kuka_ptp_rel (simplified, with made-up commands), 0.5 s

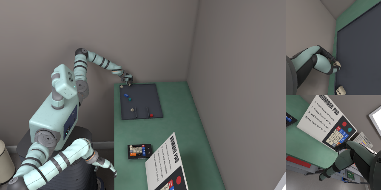R joints 75 103 -39 135 -120 90 -147, 420 -281 224, 0 0 -100, 100 0 0, 81, tips 13 -10 103, 18 89 104, 3 90 105. L joints 90 133 -119 106 -132 32 -120, 296 679 38, 4 4 -100, -66 -75 -6, 5, tips 13 -26 104, 14 -50 106, 5 -37 57. Torso joints 200. Camera 723 -985 1331, -14 76 -63, 98 21 3

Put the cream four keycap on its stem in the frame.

R: PTP_REL {A1 -0.12, A2 -0.06, A3 -0.09, A4 0.00, A5 -0.10, A6 -0.11, A7 0.07}
L: PTP_REL {A1 4.69, A2 -3.66, A3 1.53, A4 13.62, A5 -15.45, A6 14.74, A7 9.11}
L: GRIP(0.0)
L: SET_index({index_x -0.4, index_y 1.0, index_z -0.3})
L: SET_middle({middle_x 0.1, middle_y -0.2, middle_z -4.1})
